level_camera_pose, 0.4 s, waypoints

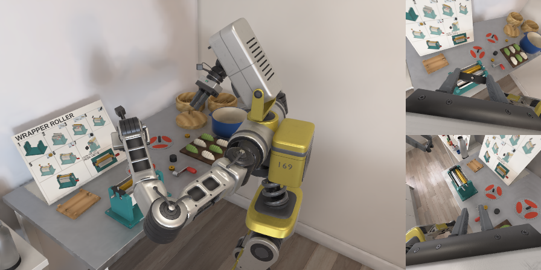R -36 615 1275, -60 71 -38, -53 0 85, 24. L -242 614 967, -19 69 69, 96 -1 27, 59. Base. Camera 1794, 0 51 86, 100 1 0
R491654569440571462447500585024 L440654492481569569596499527059 B500500500

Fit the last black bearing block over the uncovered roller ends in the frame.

L446674514516569571598500479049
